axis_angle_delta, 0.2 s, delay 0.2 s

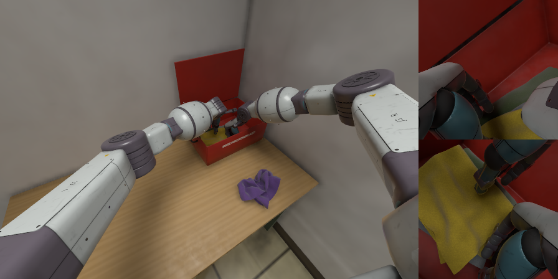R 782 -317 830, -20 -16 -97, 87 43 -25, 16, tips 22 40 153, 29 76 154, 6 76 155. L 850 -203 885, -3 -5 -100, -99 -11 3, 44, tips 21 -26 153, 30 -90 154, 6 -90 155. Base. Head -12 45. Camera 114 -17 1546, 69 -15 -71, -21 -98 0

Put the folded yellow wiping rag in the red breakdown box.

right position: 0.0 -0.1 -0.3; rotation: -0.72 0.67 -0.20 0.2; gripper: 1.8; thumb: 0.0 0.0 0.0; index: 0.0 0.5 0.1
left position: 0.1 -0.1 -1.8; rotation: 0.77 -0.63 0.06 1.5; gripper: 4.4; thumb: 0.0 0.0 0.0; index: 0.0 0.0 0.0; middle: 0.0 0.0 0.0
base: 0.0 0.0 0.0
